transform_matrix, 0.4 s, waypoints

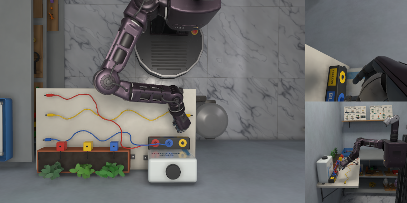R 534 -22 115, 49 -26 -83, 62 77 13, 15, tips 12 20 105, 13 59 106, 5 37 62, -8 33 55, -18 33 50. Base. Camera 399 -160 1207, 2 2 -100, 0 100 2
matrix: -0.610 0.624 0.489 0.534 0.581 0.771 -0.260 -0.022 -0.539 0.126 -0.833 0.115; gripper: 0.015; thumb: 0.012 0.020 0.105; index: 0.013 0.059 0.106; middle: 0.005 0.037 0.062; ring: -0.008 0.033 0.055; little: -0.018 0.033 0.050
base: 0.000 0.000 0.000

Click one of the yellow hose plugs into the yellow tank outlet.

matrix: -0.496 0.832 0.248 0.510 0.856 0.517 -0.025 -0.014 -0.149 0.200 -0.968 0.098; thumb: 0.013 0.020 0.105; index: 0.013 0.058 0.106; middle: 0.006 0.037 0.063; little: -0.017 0.032 0.049
